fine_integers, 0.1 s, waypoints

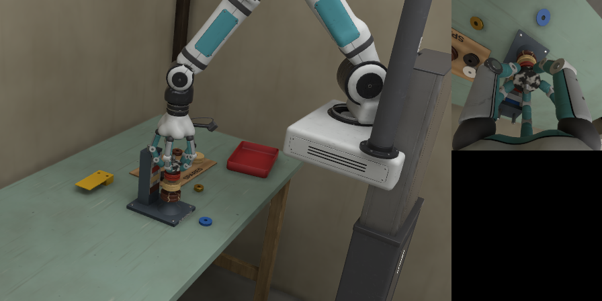R 458 262 161, 0 0 -100, 30 95 0, 46, tips 0 -31 147, 30 -10 146, 18 25 146, -18 25 147, -29 -9 147. Camera -269 1315 789, 43 -80 -41, -85 -52 12
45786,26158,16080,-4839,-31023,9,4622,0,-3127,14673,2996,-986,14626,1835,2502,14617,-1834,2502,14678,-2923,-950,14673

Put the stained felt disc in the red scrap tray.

45784,26161,17095,-4891,-31017,-12,3122,0,-2450,14394,2054,-707,14229,1340,1838,14266,-1320,1809,14322,-2061,-632,14302
